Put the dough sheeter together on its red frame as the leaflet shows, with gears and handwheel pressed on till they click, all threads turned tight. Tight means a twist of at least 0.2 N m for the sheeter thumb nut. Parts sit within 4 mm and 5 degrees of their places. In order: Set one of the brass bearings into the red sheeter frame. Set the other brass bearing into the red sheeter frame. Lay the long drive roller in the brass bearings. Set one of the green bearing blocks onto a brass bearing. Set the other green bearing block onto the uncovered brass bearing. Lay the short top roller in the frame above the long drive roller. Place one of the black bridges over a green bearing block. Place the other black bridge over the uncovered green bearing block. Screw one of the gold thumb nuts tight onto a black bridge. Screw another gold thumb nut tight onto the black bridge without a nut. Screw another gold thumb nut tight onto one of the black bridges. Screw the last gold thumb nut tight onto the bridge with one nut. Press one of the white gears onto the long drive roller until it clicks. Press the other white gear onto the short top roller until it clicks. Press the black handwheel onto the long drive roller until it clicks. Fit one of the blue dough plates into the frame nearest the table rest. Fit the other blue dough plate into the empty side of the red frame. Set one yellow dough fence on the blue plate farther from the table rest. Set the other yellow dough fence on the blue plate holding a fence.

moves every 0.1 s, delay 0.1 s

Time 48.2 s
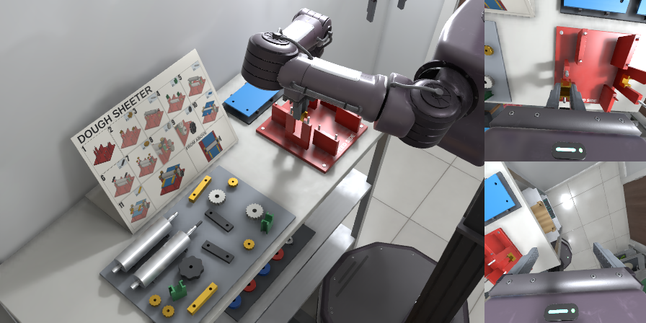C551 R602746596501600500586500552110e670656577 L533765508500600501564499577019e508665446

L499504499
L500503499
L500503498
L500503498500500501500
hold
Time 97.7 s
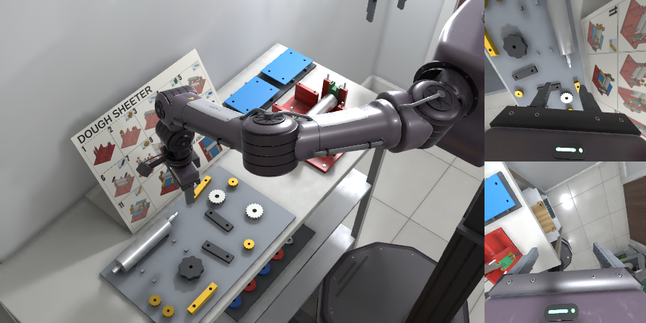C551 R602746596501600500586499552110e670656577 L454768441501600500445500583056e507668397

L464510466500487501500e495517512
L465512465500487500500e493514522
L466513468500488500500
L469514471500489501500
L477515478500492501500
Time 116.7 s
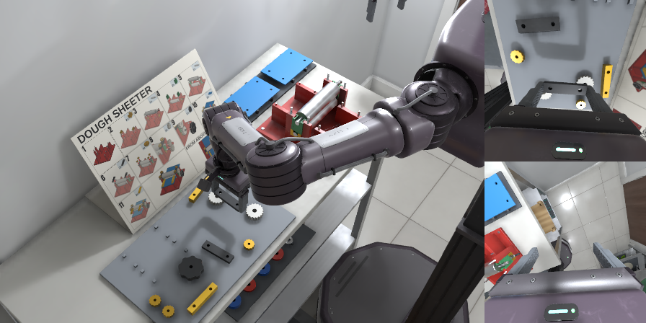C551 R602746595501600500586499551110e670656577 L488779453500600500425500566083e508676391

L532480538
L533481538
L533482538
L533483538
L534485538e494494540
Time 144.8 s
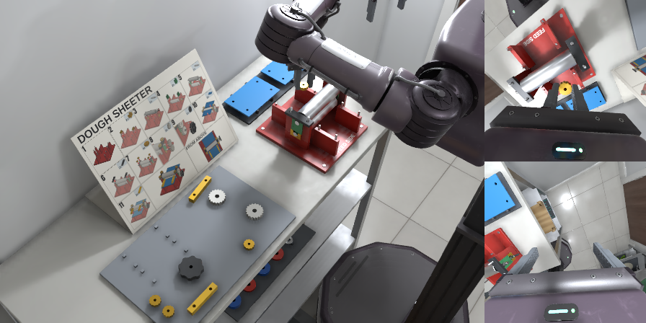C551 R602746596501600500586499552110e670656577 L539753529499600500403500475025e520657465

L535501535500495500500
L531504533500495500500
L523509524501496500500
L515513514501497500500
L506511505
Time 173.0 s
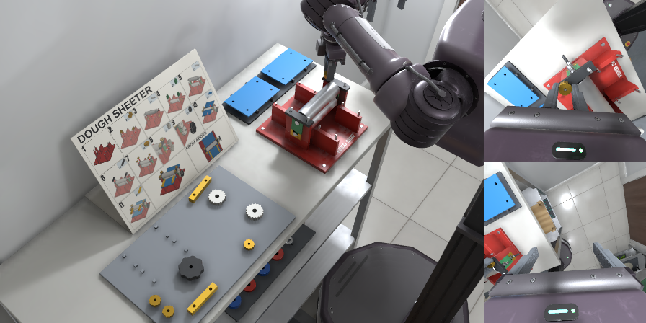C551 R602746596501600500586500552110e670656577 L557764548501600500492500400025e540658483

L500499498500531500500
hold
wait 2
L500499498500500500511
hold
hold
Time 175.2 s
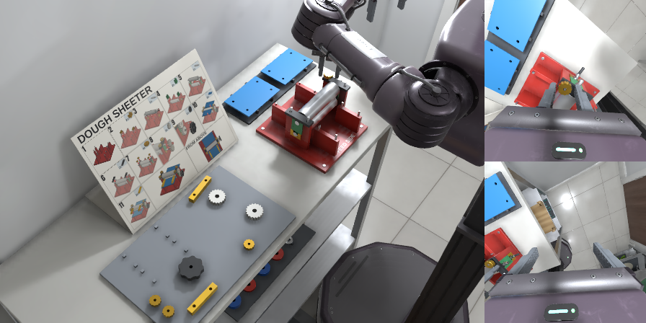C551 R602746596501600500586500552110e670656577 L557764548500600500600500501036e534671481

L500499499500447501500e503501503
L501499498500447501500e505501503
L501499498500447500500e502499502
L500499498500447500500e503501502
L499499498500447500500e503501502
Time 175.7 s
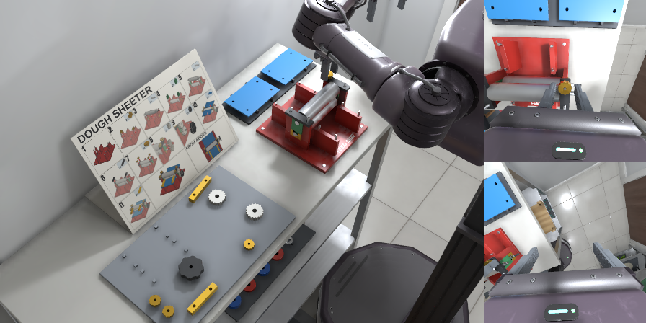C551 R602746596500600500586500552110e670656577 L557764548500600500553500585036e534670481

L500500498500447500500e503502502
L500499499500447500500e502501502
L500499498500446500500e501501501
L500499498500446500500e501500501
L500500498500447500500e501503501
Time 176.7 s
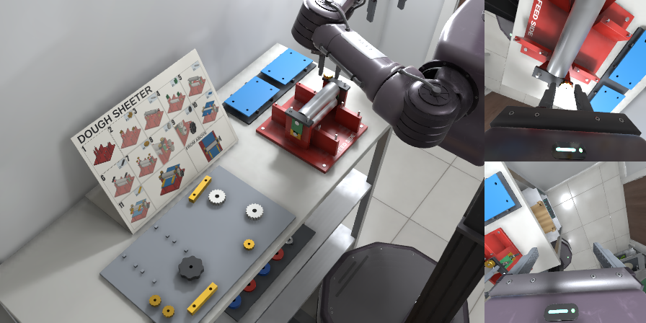C551 R602746596501600500586500551110e670656577 L557764548500600500401500511036e534671481

L500499498500469500500e501504501
L500499498500489500500
hold
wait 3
L500500498500500500464
hold
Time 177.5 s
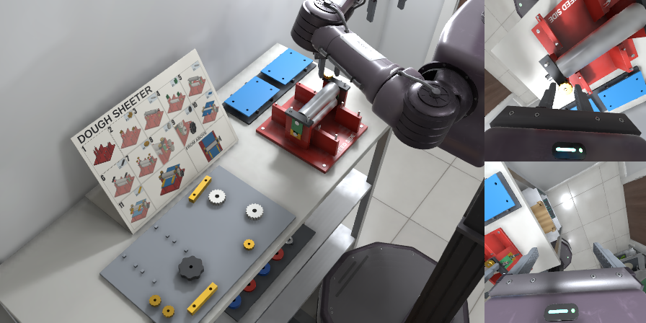C551 R602746596501600500586500552110e670657576 L557764548500600500401500483036e534671481

hold
hold
hold
hold
L501499498500512500500
L501499498500533500500
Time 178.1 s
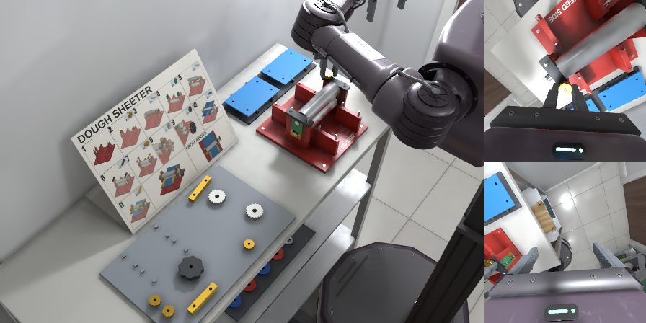C551 R602746596501600500586500552110e670657576 L556764548500600500401500486025e534671481

L501499498500547500500
L501499498500551500500e506486503
L501499498500551500500
L501499498500552500500
L501499498500552500500
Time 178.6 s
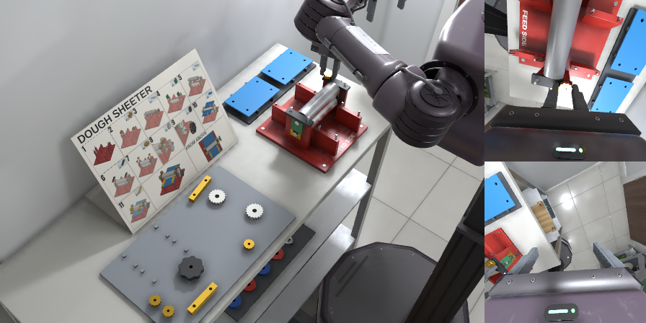C551 R602746596501600500586500552110e670656577 L556764548500600500426500567025e537664482

L501499498500551500500
L501499498500551500500e504497502
L501499498500552500500e502503502
L501499498500552500500e502503502
L501499498500552500500e503501502
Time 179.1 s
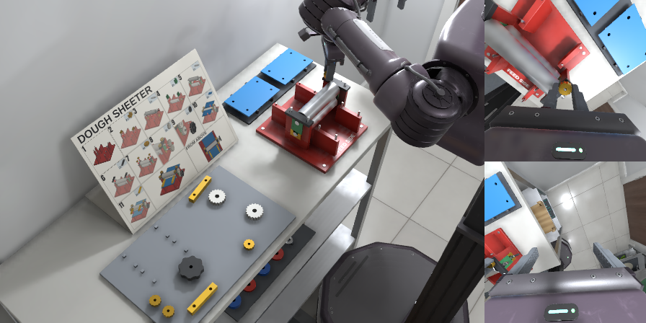C551 R602746596501600500586500552110e670656577 L556764548500600500515500599025e538661482

L501499498500551500500e503501502
L501499498500551500500e502503502
L501499498500552500500e502503502
L501499498500552500500e502503502
L501499498500552500500e502503502
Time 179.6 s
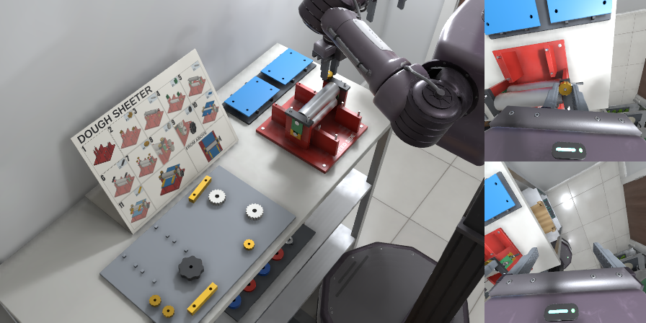C551 R602746596501600500586500552110e670656577 L556764548500600500590500543025e538661482

L501499498500551500500e503501502
L501499498500551500500e504498502
L501499498500552500500e503500502
L501499498500552500500e502503502
L501499498500552500500e503501502
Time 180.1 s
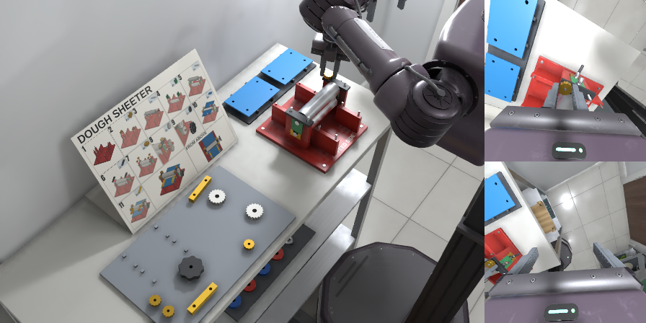C551 R602746596501600500586500552110e670656577 L556765548500600500586500450025e538661482

L500499498500552500500e503501502
L500499498500553500500e502503502
L500499498500554500500
L500499498500553500500
L500499498500541500500
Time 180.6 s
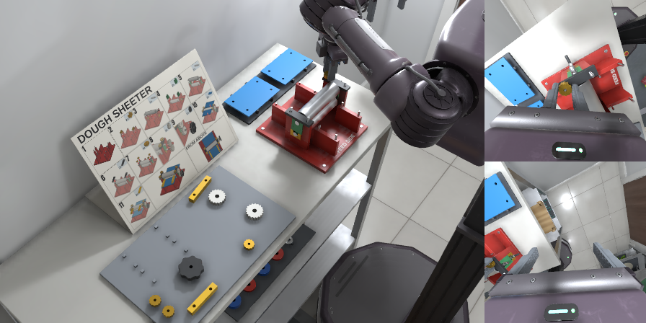C551 R602746596501600500586500552110e670656577 L557765548500600500508500400026e540658483

L500499498500521500500
hold
hold
L500499498500500500517
hold
hold
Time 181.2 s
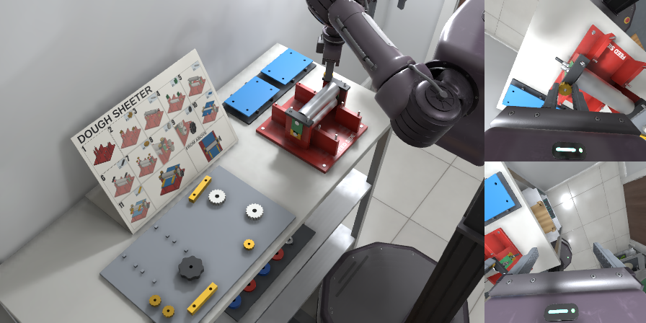C551 R602746596501600500586500551110e670656577 L557765548500600500480500402025e541656483

hold
hold
hold
L500498499
L500494499
L499490497501499500500
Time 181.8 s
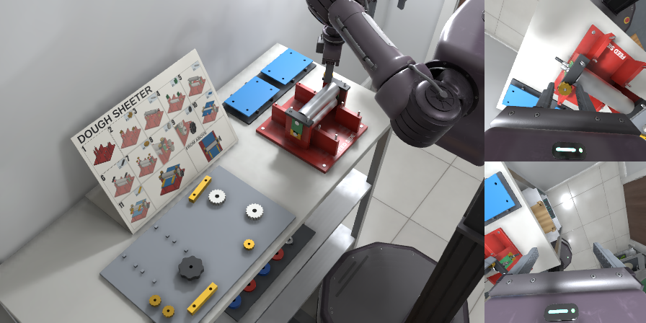C551 R602746596501600500586500552110e670656577 L557764548500600500480500402042e541656483

L494486488501495500500
L487485479500489500500
L479489469500477500500
L473495460500466500500
L471499457500461500500
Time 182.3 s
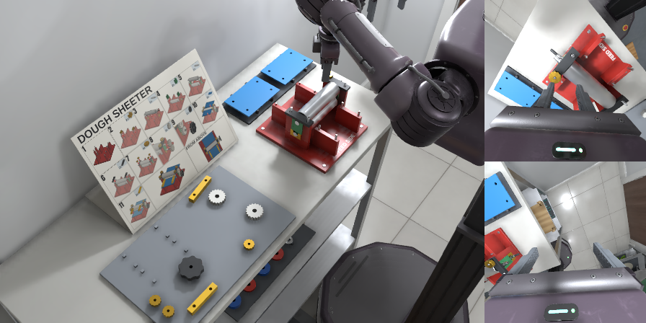C551 R602746596500600500586500552110e670656577 L550758538500600501506501400042e528651472

L471501456500460500500
L471502457500459500500
L472502457499459500500
L472503457499459499500
L471504457500460500500
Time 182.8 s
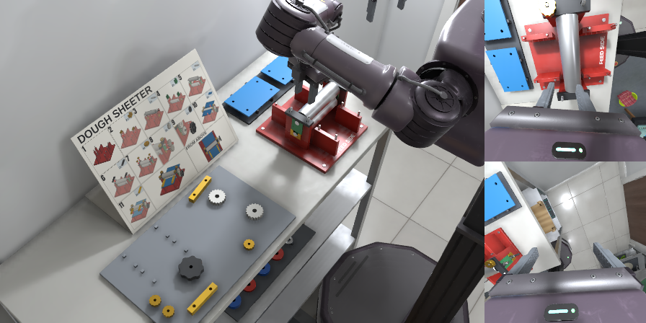C551 R602746596501600500586500552110e670656577 L534759515500600500574500432042e511655449

L471505457500460500500
L471505457500459500500
L471505457500459500500
L472505457500460500500
L472506458500460500500
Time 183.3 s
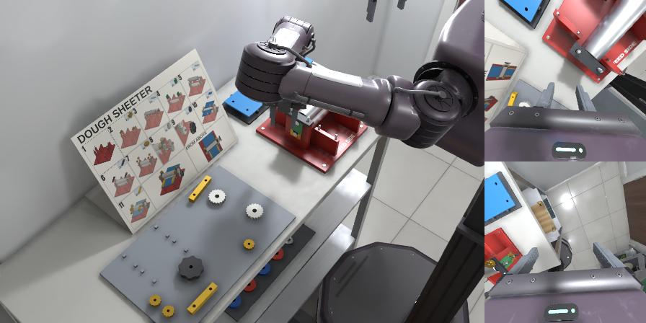C551 R602746596501600500586500552110e670656577 L518762492500600500600500503042e504661423

L472506458499460500500
L471507457499459500500e502508460
L471507457500459500500e505507460
L472506458500460501500
L472507458499460501500
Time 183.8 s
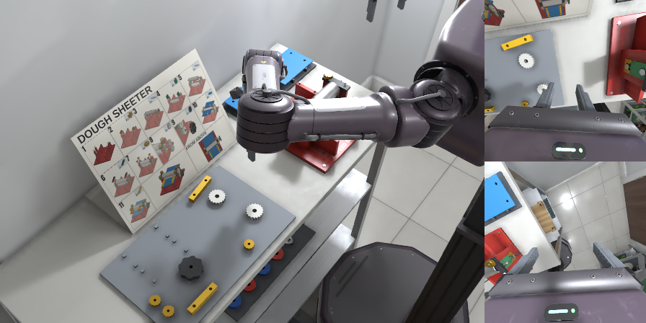C551 R602746596501600500586500551110e670656577 L502766469500600500569500572042e506666399

L472507458500460500500
L471507458500460500500
L472507458500460500500
L472507459500460500500
L472507459499460500500
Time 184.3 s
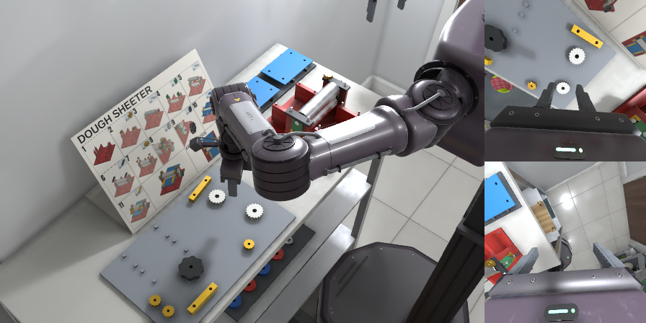C551 R602746596501600500586499551110e670656577 L486770446501600500499500600042e513671382

L472507459499459501500
L472508459500459501500
L472508459500460500500
L473508458500460500500
L473508459500460501500
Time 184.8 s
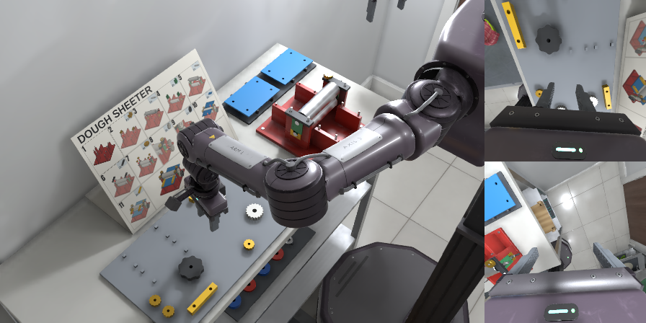C551 R602746595501600500586499551110e670656577 L470775423501600500429501571042e518674375

L473509459500460500500
L472509459499460500500e494500507
L472509460499460501500e493500511
L472509461500460501500e492505513
L475510461500461500500e489512516
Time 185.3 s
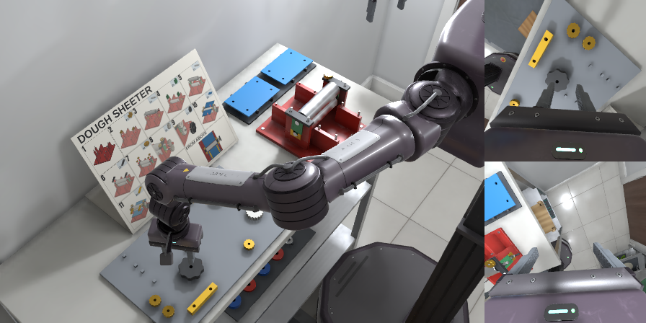C551 R602746595501600500586499552110e670656577 L455780401500600500400500501042e516676378

L476511463500464500500e488514521
L481510471499473500500e488513523
L486508480499483501500e490511520
L493506489500491501500
L499505495
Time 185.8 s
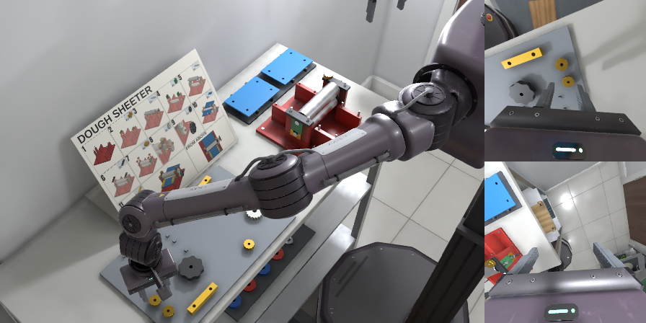C551 R601745595501600500586499552110e670656577 L444786385501600500412501452042e511682387

hold
hold
hold
hold
hold
hold
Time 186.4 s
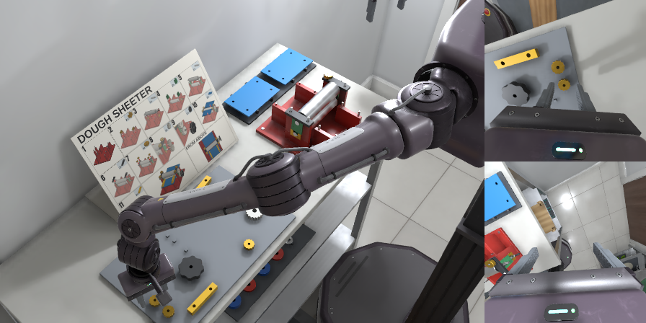C551 R602746595501600500586499551110e670656577 L443787384500600500413501451042e511683387

L502499500
L503499501
L504498502
hold
hold
hold
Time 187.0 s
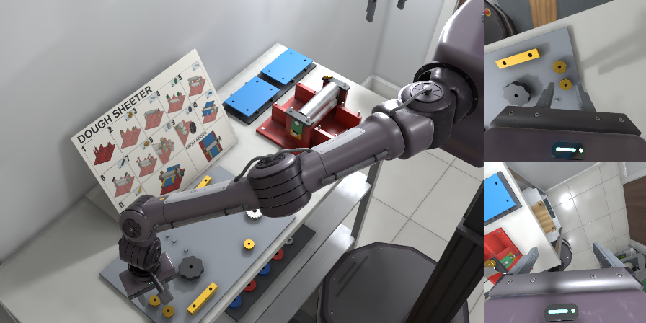C551 R602746595501600500586499552110e670656577 L444787385500600500413501451042e511682386

L501502501
L501506502
L501510503499499501500
L501512503
L502509501500500500500
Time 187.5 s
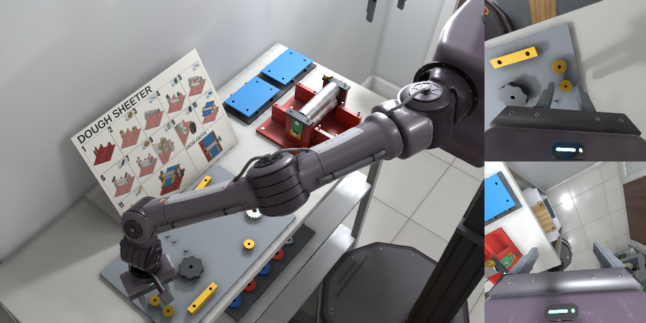C551 R602746595501600500586499551110e670656577 L444792386500600499413500450042e510685388

L502504500
L502501500
hold
hold
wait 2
L501499499500500501460
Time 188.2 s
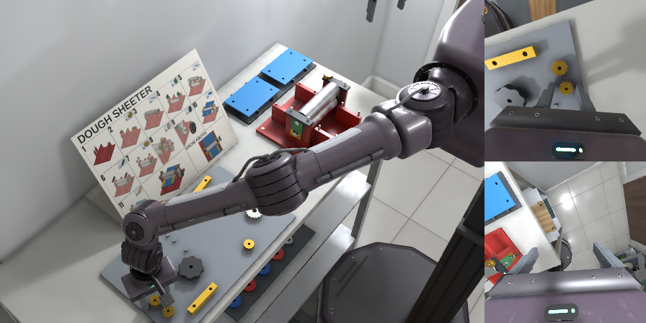C551 R602746595501600500586499552110e670656577 L444793386500600500413500451042e510686389

L501499498500500501460
L501499498500501500460
L501499499500501500463
L502499500500500500500
hold
hold
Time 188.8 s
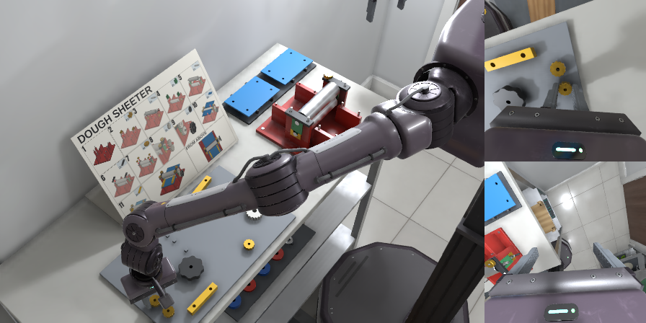C551 R602746595501600500586499552110e670656577 L443793385500600500413500451026e510686389

hold
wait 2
L503494502
L505490505
L512486513500501500500
L520484521500502500500
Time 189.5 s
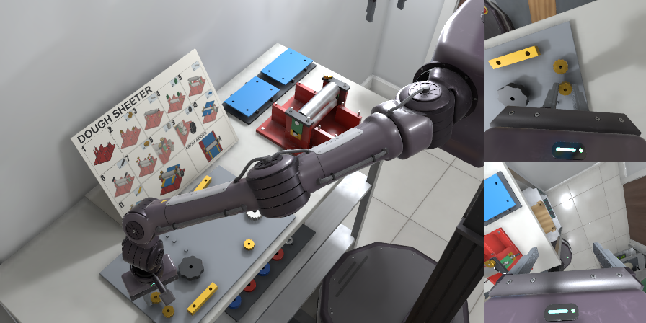C551 R601746595501600500586499552110e670656577 L446790388500600500412500452026e512683385

L527482531500503500500
L532482537500504500500
L534483541500504500500
L534485542501504500500
L534486541501505499500
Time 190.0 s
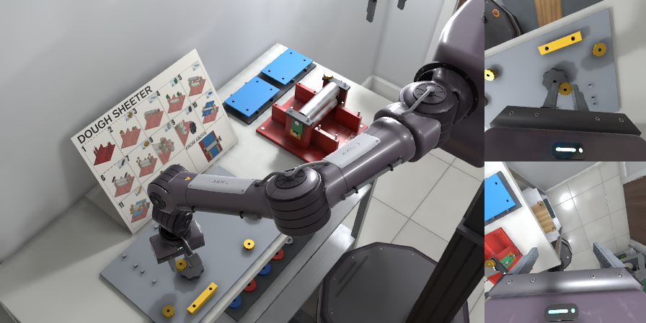C551 R602746595501600500586499551110e670656577 L462781408499600500409499458026e519677374

L535486541500505499500
L535486541500504500500
L535486541500504500500
L535486540500504499500e492496509
L534487541500504499500e489495513
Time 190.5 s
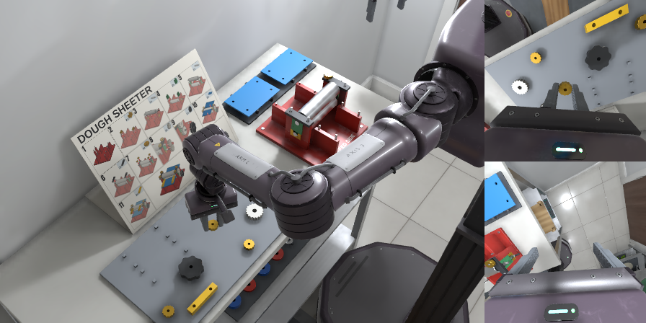C551 R602746595501600500586499552110e670656577 L480774430499600500406499465026e519676374

L534487541501505500500e487496516
L534488540500505500500
L534488540500504499500
L535488541500504499500
L534488541500504500500
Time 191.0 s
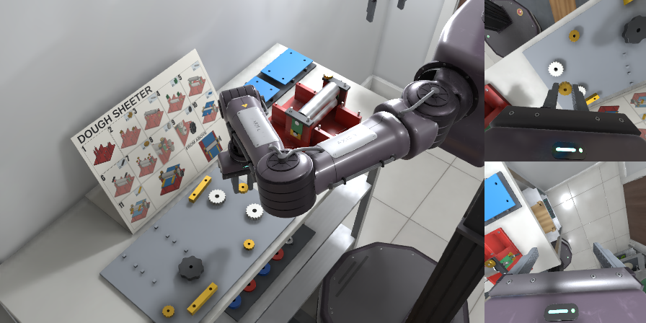C551 R602746596501600500586499552110e670656577 L498768453500600500404499473026e511675385

Re497500501 L534488540501505500500e484495536
Re497501501 L535488540501505499500e485487542
L535489540500504500500e486479547
L534489540500504500500e490482552
L534489541500504500500e494483554
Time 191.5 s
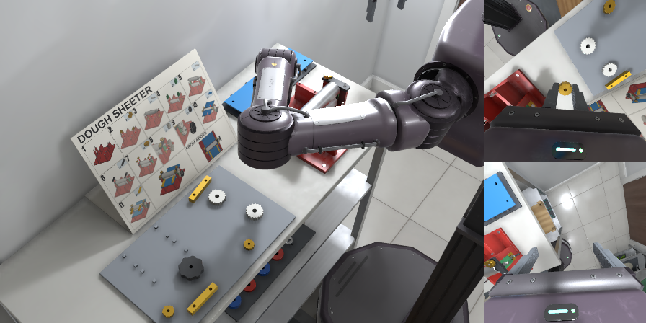C551 R602746596501600500586499552110e670656577 L516762476499600500402499481026e504668408

L534490541500504500500e497485552
L534491540501504499500e503485553
L533492538501504499500e508484552
L530493535500504500500e510489548
L524497529500503500500
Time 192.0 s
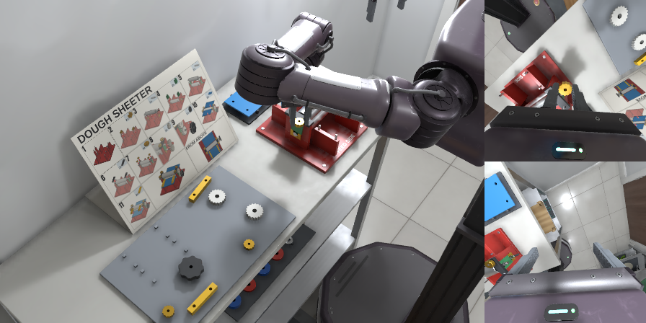C551 R602746596501600500586499552110e670656577 L534757498499600499401499489026e506659436

L519501521501502500500
L510503510
L503504502
hold
hold
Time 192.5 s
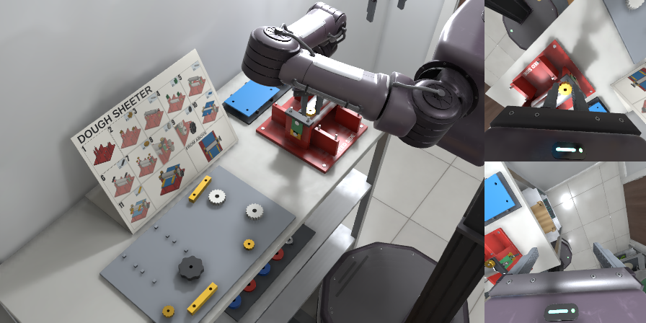C551 R602746596501600500586499552110e670656577 L539759504499600500400499490026e508661444

hold
hold
hold
hold
L498500497
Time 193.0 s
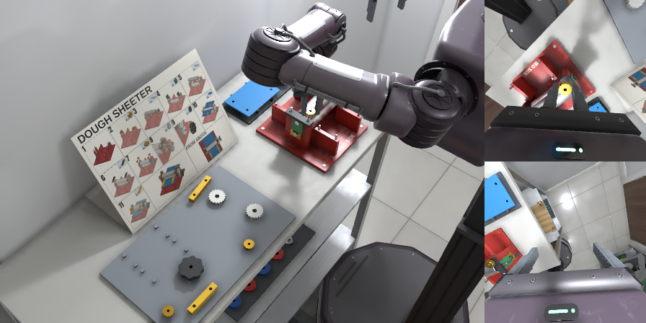C551 R602746596501600500586500551110e670656577 L539759504499600500400499490026e508661444

hold
hold
hold
hold
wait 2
L500502498
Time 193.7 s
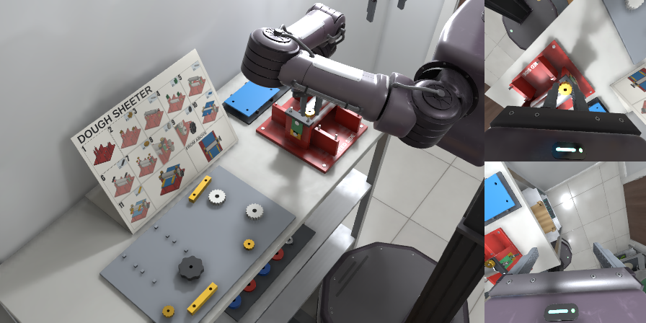C551 R602746596501600500586500552110e670656577 L539759504499600500400499490026e508661443

L500504498499501499500
L500504498
L500503498
L500503498
L500502498
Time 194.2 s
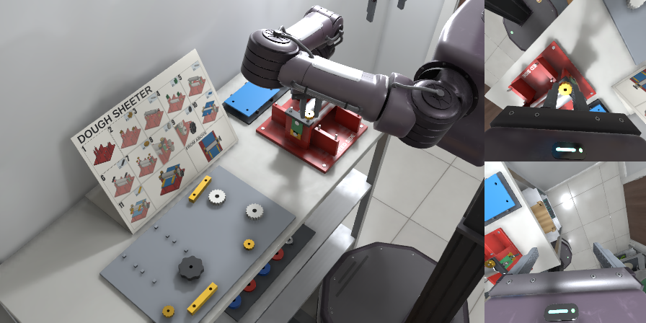C551 R602746596501600500586500552110e670656577 L539761504500600499400500491026e508662444

L500501499
hold
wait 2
L501502498
L500504498
L500504498
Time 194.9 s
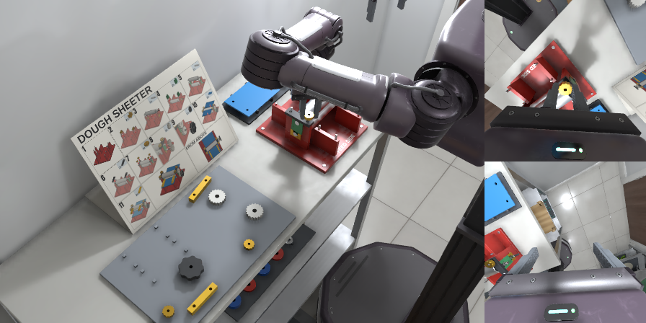C551 R602746596501600500586500552110e670656577 L539763504500600499400500491026e508663444

L500503498
hold
L500501498500503500500
L500501498500522500500e503494505
L500501498500543500500
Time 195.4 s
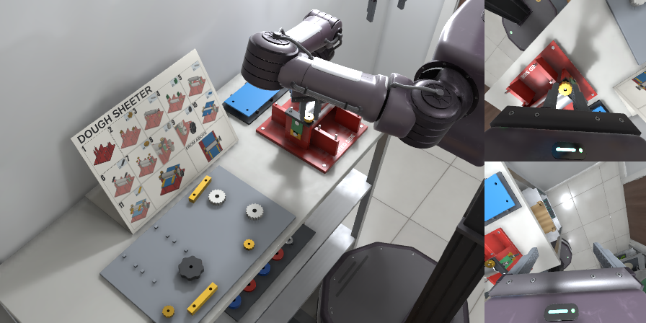C551 R602746596501600500586500551110e670656577 L539764504500600499400500497026e508662445

L500501498500552500500
L500501498500553500500e504489505
L500501498500554500500
L500501499500554500500e506487507
L500501499500554500500
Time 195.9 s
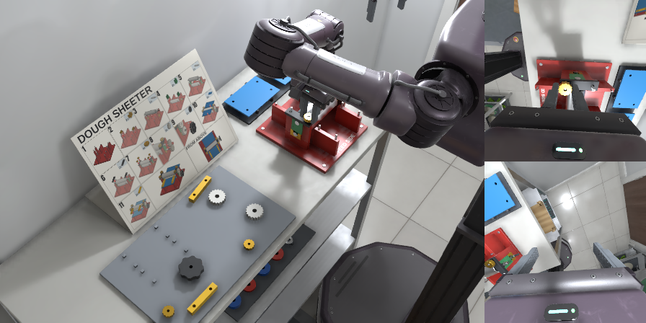C551 R602746596501600500586500551110e670656577 L539764504500600499441500581026e510656447

L500501499500554500500
L500501499500554500500e507488507
L500501499500553500500
L500501499500554500500e508486507
L500501499500554500500
